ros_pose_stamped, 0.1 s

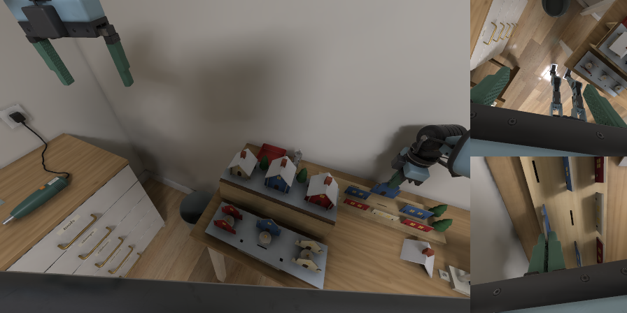R 528 -515 888, 1 0 -100, -93 38 -1, 2. L 471 287 1261, 0 0 -100, 0 -100 0, 110. Base. Camera 129 4 1415, 69 3 -72, 5 -100 0
right_pose: {position: {x: 0.5282, y: -0.5146, z: 0.8885}, orientation: {x: -0.558, y: 0.830, z: -0.002, w: 0.001}}
right_gripper: {position: 0.0022}
left_pose: {position: {x: 0.4711, y: 0.2866, z: 1.2607}, orientation: {x: 1.000, y: 0.000, z: 0.002, w: 0.001}}
left_gripper: {position: 0.1100}
base: {forward: 0.0000, left: 0.0000, turn_left: 0.000}

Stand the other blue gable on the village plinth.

right_pose: {position: {x: 0.5254, y: -0.5128, z: 0.9187}, orientation: {x: -0.558, y: 0.830, z: -0.003, w: 0.002}}
right_gripper: {position: 0.0003}
left_pose: {position: {x: 0.4709, y: 0.2865, z: 1.2606}, orientation: {x: 1.000, y: 0.000, z: 0.002, w: 0.001}}
base: {forward: -0.0001, left: -0.0001, turn_left: 0.000}
